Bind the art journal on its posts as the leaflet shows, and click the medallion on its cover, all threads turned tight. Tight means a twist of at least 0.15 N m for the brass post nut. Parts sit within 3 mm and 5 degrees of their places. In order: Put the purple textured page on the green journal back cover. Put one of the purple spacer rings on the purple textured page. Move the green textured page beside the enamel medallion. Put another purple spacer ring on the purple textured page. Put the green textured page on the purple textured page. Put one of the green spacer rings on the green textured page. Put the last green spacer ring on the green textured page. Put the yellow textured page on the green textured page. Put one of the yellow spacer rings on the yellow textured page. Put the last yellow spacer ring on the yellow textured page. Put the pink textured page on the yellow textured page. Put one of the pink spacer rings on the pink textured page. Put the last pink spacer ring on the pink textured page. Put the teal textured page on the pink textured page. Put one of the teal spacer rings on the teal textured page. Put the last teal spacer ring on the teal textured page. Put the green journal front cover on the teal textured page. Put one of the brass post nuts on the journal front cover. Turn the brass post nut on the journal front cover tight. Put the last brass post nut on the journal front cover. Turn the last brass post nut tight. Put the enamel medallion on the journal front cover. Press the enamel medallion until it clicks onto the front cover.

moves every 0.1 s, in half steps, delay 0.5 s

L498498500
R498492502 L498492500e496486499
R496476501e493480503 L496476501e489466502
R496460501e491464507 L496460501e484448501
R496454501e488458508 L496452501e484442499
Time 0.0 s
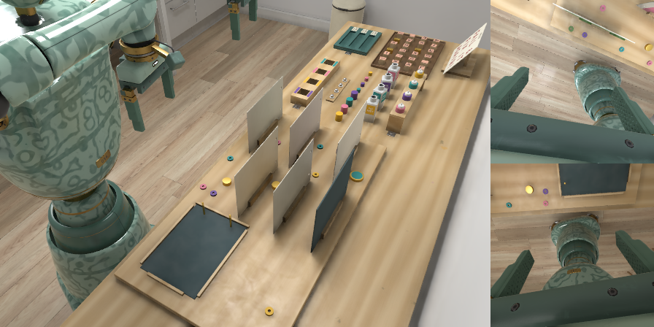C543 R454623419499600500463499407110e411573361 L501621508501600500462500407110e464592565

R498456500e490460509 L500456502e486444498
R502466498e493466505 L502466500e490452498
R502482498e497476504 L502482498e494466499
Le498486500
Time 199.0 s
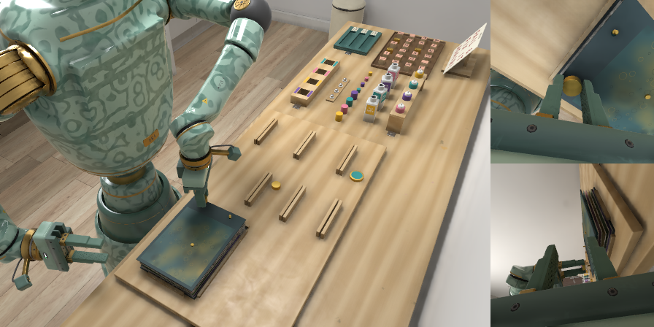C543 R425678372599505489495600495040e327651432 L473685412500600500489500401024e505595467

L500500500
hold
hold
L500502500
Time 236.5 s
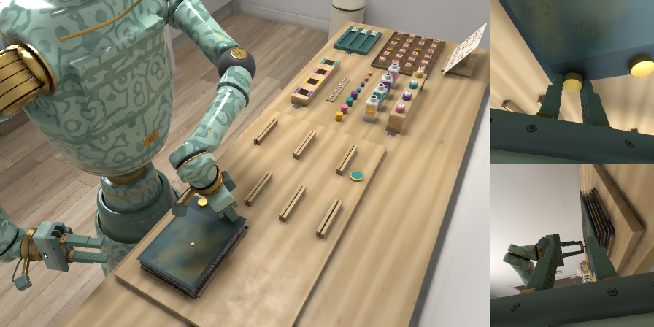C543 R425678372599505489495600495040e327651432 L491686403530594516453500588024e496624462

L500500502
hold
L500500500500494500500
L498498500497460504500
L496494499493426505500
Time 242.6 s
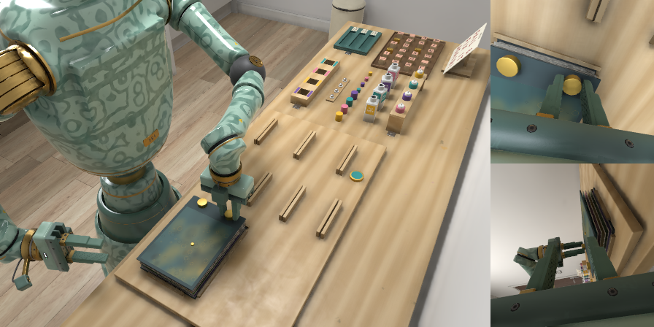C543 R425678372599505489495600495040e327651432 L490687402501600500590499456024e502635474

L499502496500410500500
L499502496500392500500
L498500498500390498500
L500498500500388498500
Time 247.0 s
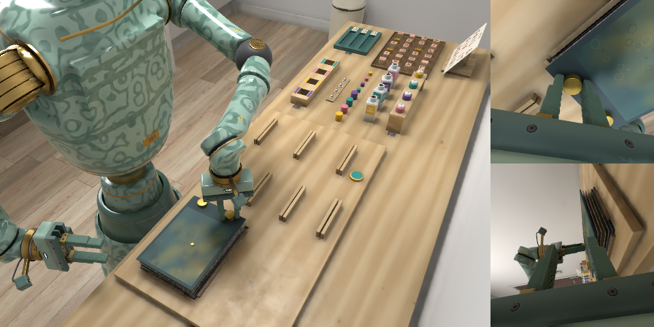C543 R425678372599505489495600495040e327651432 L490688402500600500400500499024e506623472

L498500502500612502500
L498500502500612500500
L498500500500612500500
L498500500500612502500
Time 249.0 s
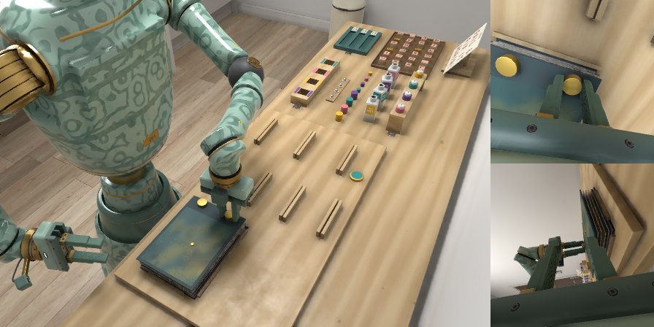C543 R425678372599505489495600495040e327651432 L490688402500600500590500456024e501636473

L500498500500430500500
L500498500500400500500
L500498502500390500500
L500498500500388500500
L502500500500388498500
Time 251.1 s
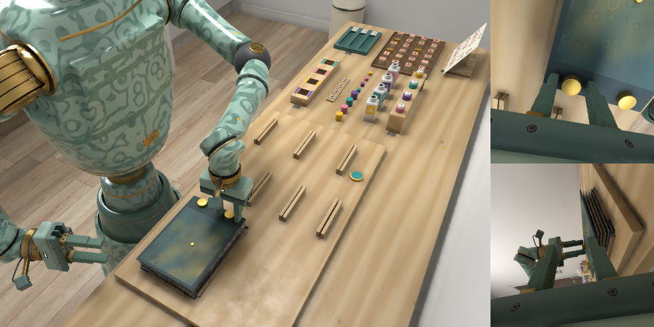C543 R425678372599505489495600495040e327651432 L490688402500600500406500534037e506626472

L500498502502388500500
L498498502500388500500
L500500500500388498500
L500500500500388500500
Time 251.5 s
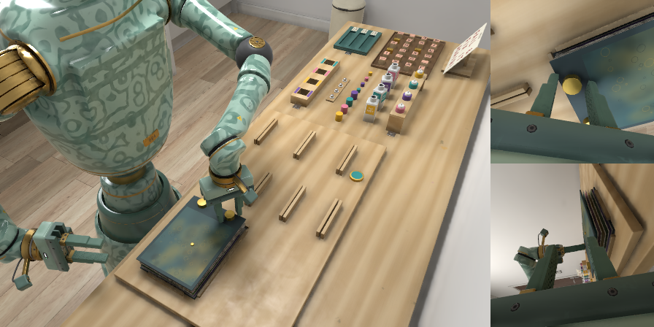C543 R425678372599505489495600495040e327651432 L490688402500600500413500451037e507621471

L500498500500414500481
L500498502500460500500
hold
hold
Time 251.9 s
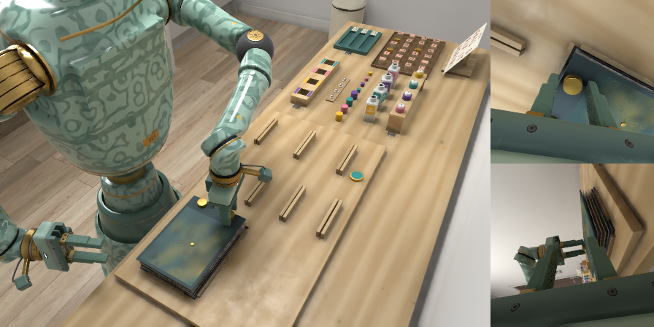C543 R425678372599505489495600495040e327651432 L490688402500600500480500402037e507617470

L498500500500526500500
L498500500500572500494
L498500500500602500500
L498500500500612502500
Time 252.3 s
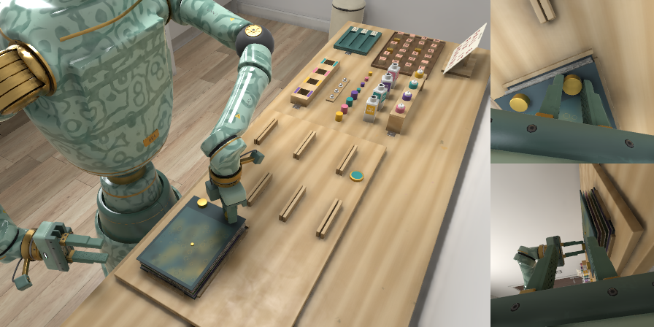C543 R425678372599505489495600495040e327651432 L490688402500600500540500408024e507613469

L498500502500612502500
L498500502500612502500
L498500500500612502500
L498500500500612502500
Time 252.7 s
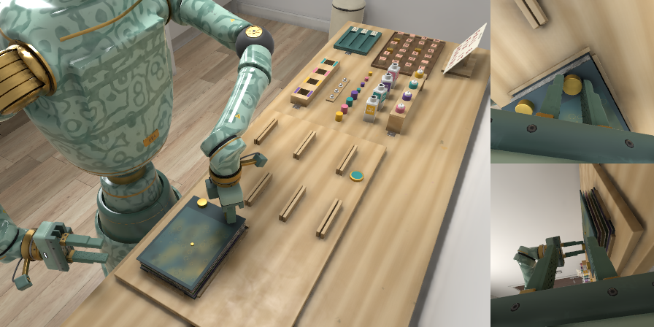C543 R425678372599505489495600495040e327651432 L490688402500600500516500401024e507615470

L498500500500612502500
L500500500500612502500
L500500500500612502500
L500500500500612502500
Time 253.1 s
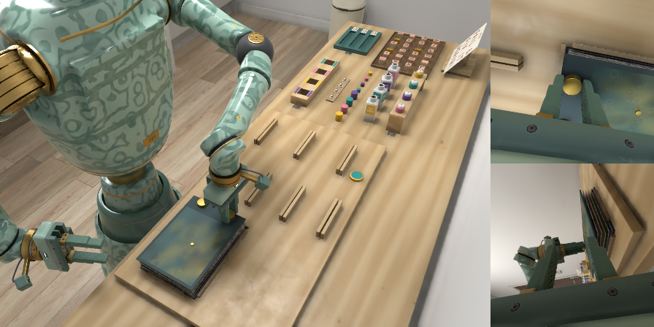C543 R425678372599505489495600495040e327651432 L490688402500600500428500431024e507620471

L498500500500612502500
L500500500500612502500
L500500500500612502500
L500500502500612502500
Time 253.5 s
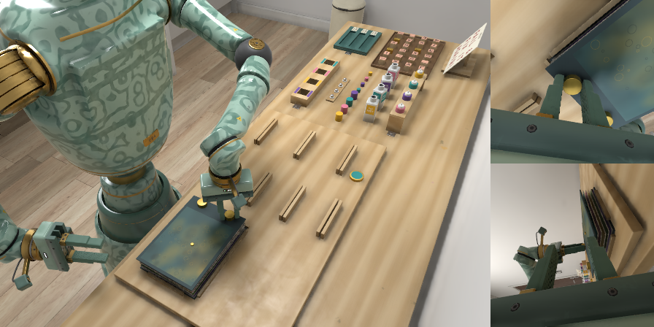C543 R425678372599505489495600495040e327651432 L490688402501600501400501499024e506623471

L498500502500612502500
L498500500500612500500
L498500500500612500500
L500500500500612502500
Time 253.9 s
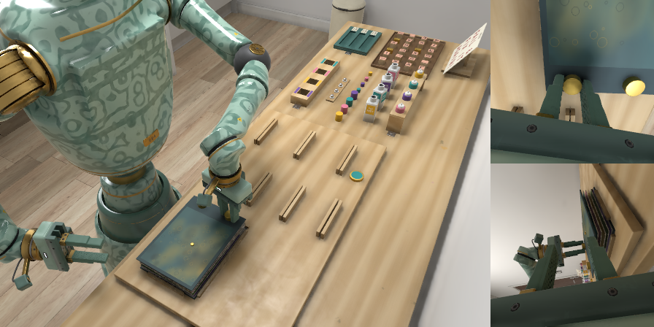C543 R425678372599505489495600495040e327651432 L490688402501600500442500582024e505628472

L500500500500612502500
L500500500500612500500
L500500500498612500500
L500500500498612502500
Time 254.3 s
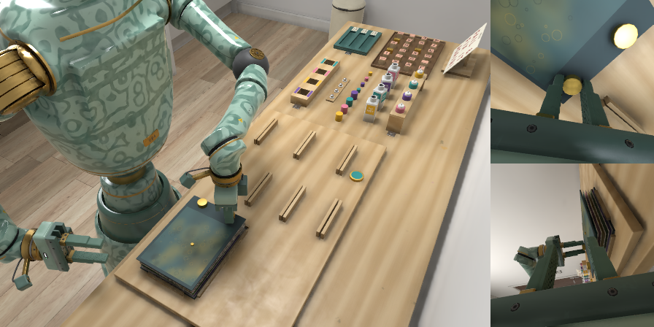C543 R425678372599505489495600495040e327651432 L490688402500600500514500599024e504630473

L498500500500612502500
L498500500500612502500
L498500500500586502500
L498500500500540502500
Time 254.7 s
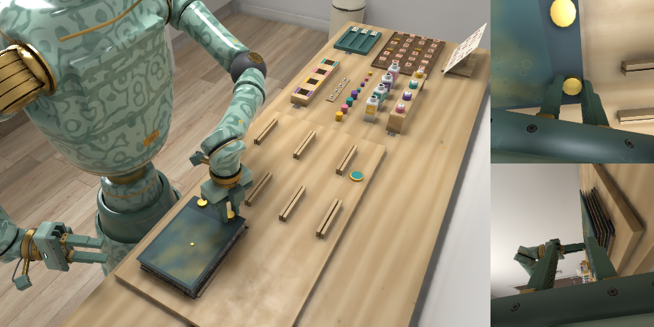C543 R425678372599505489495600495040e327651432 L490688402500600501584499554024e503633473

hold
hold
L498500500500500500513
hold
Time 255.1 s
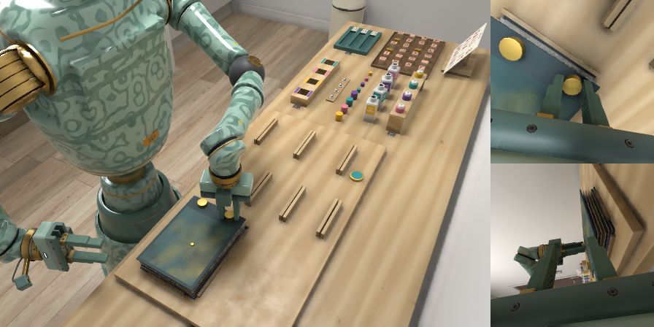C543 R425678372599505489495600495040e327651432 L490688402501600500596499472024e502635473

hold
hold
L502500502500492502500
L502500502500452500500
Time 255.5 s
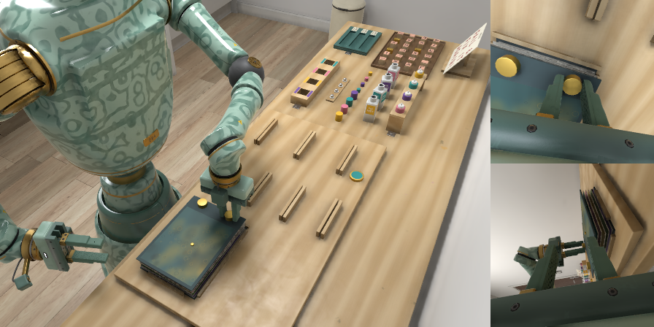C543 R425678372599505489495600495040e327651432 L490688402501600500589499455024e502636473

L500498500500410500500
L500498500500392500500
L500498500502388500500
L500498500502388498500
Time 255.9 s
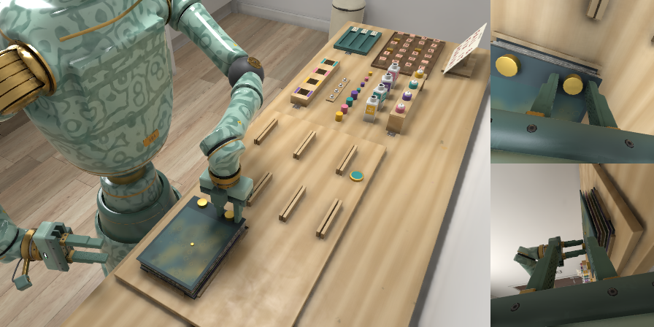C543 R425678372599505489495600495040e327651432 L490688402501600500589499455037e501636473

L500498500500388498500
L500500502500388500500
L500500502500388500500
L500500500500388498500
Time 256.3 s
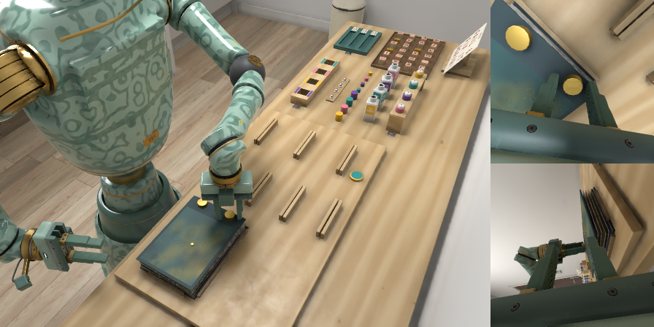C543 R425678372599505489495600495040e327651432 L490688402500600500599500511037e502634473

L500498500500390498500
L500498500500388500500
L500500502500388500500
L500498502500388500500
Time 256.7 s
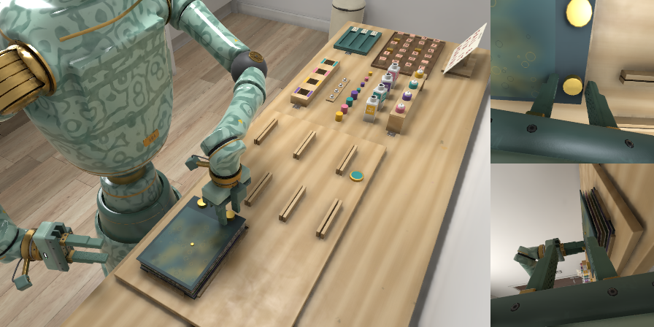C543 R425678372599505489495600495040e327651432 L490688402500600500557500582037e504632473

L500498500500388500500
L500500500502388500500
L500498500502388500500
L500498502500390500500
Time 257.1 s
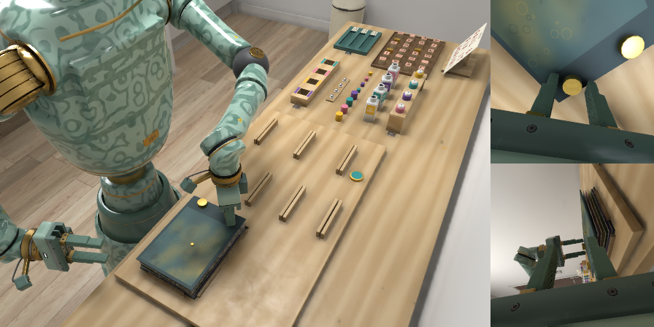C543 R425678372599505489495600495040e327651432 L490688402500600500464500593037e505628472

L498498502500390500500
L500500502500388500500
L500500500500388498500
L500498500500388498500
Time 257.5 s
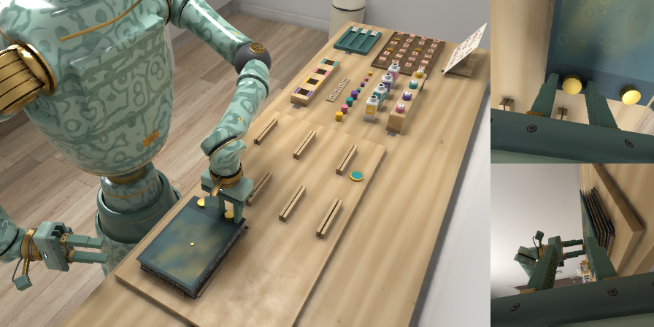C543 R425678372599505489495600495040e327651432 L490688402500600500410500544037e506626472

L498498500500388500500
L500498500500388500500
L500500502500388500500
L500498502500388500500
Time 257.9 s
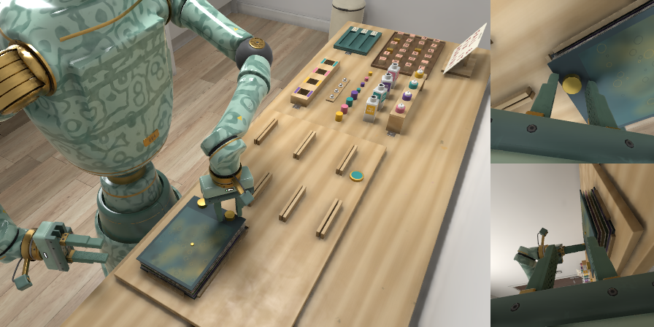C543 R425678372599505489495600495040e327651432 L490688402500600500408500461037e507622472

L500498500500396500481
L498498500500436500500
hold
L498500500500498500500
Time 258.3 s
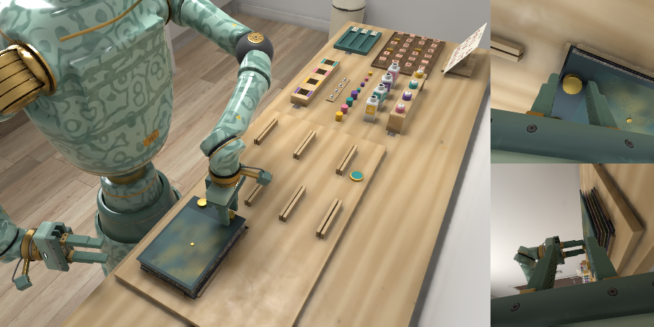C543 R425678372599505489495600495040e327651432 L490688402500600500470500405037e507618470

L500500500500508500493
L500500500500548500504
L500500500500590502500
L500500500500608502500
